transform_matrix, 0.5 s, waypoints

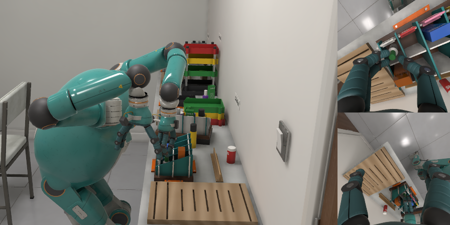R 226 -486 215, 0 0 -100, -87 49 0, 126, tips 0 -75 145, 12 74 146, -12 74 146. L 313 -210 85, -2 -4 -100, 51 86 -4, 17, tips 0 18 145, 12 -17 146, -12 -17 146. Base. Camera 318 -1676 754, 0 94 -33, 100 1 2
right matrix: -0.491 -0.871 0.003 0.226 -0.871 0.491 -0.004 -0.486 0.002 -0.004 -1.000 0.215; gripper: 0.126; thumb: 0.000 -0.075 0.145; index: 0.012 0.074 0.146; middle: -0.012 0.074 0.146
left matrix: -0.859 0.511 -0.020 0.313 0.512 0.858 -0.037 -0.210 -0.002 -0.042 -0.999 0.085; gripper: 0.017; thumb: 0.000 0.018 0.145; index: 0.012 -0.017 0.146; middle: -0.012 -0.017 0.146
base: 0.000 0.000 0.000

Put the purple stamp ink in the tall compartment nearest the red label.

left matrix: -0.701 0.713 -0.034 0.331 0.714 0.700 -0.021 -0.141 0.009 -0.039 -0.999 0.163; gripper: 0.023; thumb: 0.000 0.021 0.145; index: 0.012 -0.020 0.146; middle: -0.012 -0.020 0.146
